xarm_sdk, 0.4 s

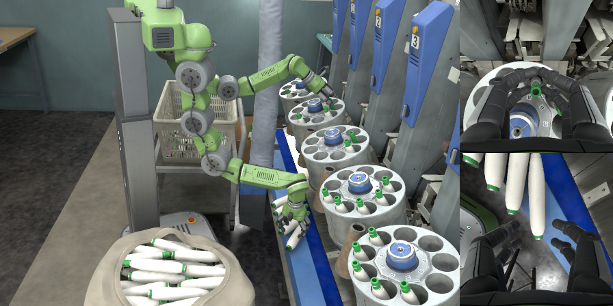R 427 -391 547, 14 11 -98, 62 -79 0, 52, tips 18 -34 146, 18 34 147, -18 34 147, -18 -34 147. L 782 -35 935, 75 -25 -61, -34 -94 -2, 0, tips 18 10 144, 18 -6 143, -18 -16 146, -18 15 146. Base. Camera -262 -1367 1566, 33 80 -50, 93 -36 3
right.set_servo_cartesian([427.0, -391.3, 546.8, 180.0, -10.2, 38.3])
right.set_gripper_position(350)
right.move_thumb(18.4, -34.0, 146.3)
right.move_index(18.4, 33.8, 146.9)
right.move_middle(-18.4, 33.8, 146.9)
right.move_ring(-18.4, -33.9, 146.8)
left.set_servo_cartesian([781.8, -35.1, 935.2, -177.7, -52.2, -21.7])
left.set_gripper_position(0)
left.move_thumb(18.4, 9.5, 144.0)
left.move_index(18.4, -5.6, 142.7)
left.move_middle(-18.4, -15.6, 146.0)
left.move_ring(-18.4, 14.6, 146.2)
base.move(0.0, 0.0, 0.0)

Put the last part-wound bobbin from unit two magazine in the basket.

right.set_servo_cartesian([426.8, -391.2, 547.2, 179.9, -10.2, 38.3])
right.set_gripper_position(351)
right.move_thumb(18.4, -33.9, 146.2)
right.move_index(18.4, 34.1, 146.9)
right.move_middle(-18.4, 34.1, 146.9)
right.move_ring(-18.4, -34.2, 146.9)
left.set_servo_cartesian([769.8, -28.6, 1030.3, -178.9, -46.3, -20.8])
left.move_thumb(18.4, -2.4, 137.2)
left.move_index(18.4, 10.5, 132.6)
left.move_middle(-18.4, 11.9, 131.9)
left.move_ring(-18.4, -13.0, 131.5)
